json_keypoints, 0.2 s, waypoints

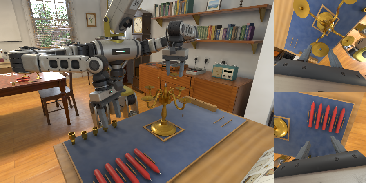R 457 -241 1014, 17 10 -98, 46 -89 -2, 69. L 414 128 1126, -5 12 -99, -93 -38 0, 55. Base. Camera 941 -453 1316, -78 52 -35, 56 83 -1
{"right": {"points": [436.9, -253.8, 1131.6, 437.0, -201.8, 1014.7, 477.6, -280.7, 1013.3]}, "left": {"points": [419.8, 113.4, 1245.4, 379.0, 113.8, 1126.5, 448.2, 141.8, 1126.3]}, "base": [0.0, 0.0, 0.000]}

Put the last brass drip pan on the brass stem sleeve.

{"right": {"points": [437.0, -254.1, 1131.1, 437.0, -202.0, 1014.2, 477.6, -280.9, 1012.8]}, "left": {"points": [425.4, 52.2, 1232.4, 389.5, 55.1, 1113.4, 450.0, 78.0, 1113.3]}, "base": [0.3, -0.2, -0.001]}
